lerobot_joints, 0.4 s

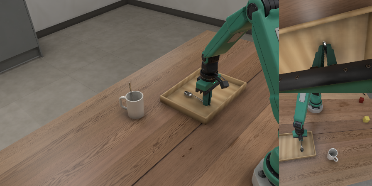R joints -19 33 108 38 -26, 420 146 18, 0 0 -100, -71 70 0, 9. Camera -502 373 749, 81 5 -58, 0 -100 -8
{"j1.pos": -19.1, "j2.pos": 33.5, "j3.pos": 108.5, "j4.pos": 38.1, "j5.pos": -26.1, "grip.pos": 8}

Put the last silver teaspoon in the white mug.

{"j1.pos": -19.6, "j2.pos": 31.5, "j3.pos": 108.7, "j4.pos": 39.1, "j5.pos": -27.7, "grip.pos": 0}
